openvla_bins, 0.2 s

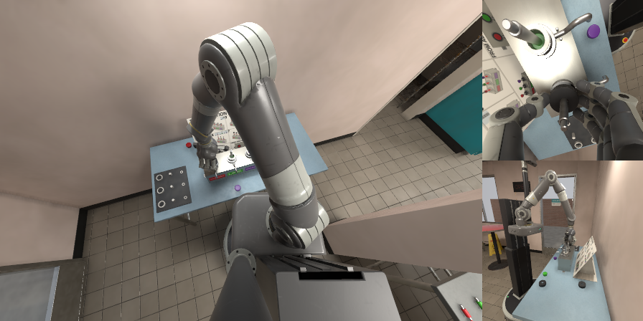R -158 -3 874, 0 45 89, -15 88 -44, 49, tips 0 -34 175, 30 33 177, 0 38 178, -30 32 177. Base. Head 0 63. Camera 944, 0 -45 -89

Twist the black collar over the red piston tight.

129 128 128 128 165 202 56 128 128 128 128 126 128 128 125 128 128 126 128 128 128 128 128 128
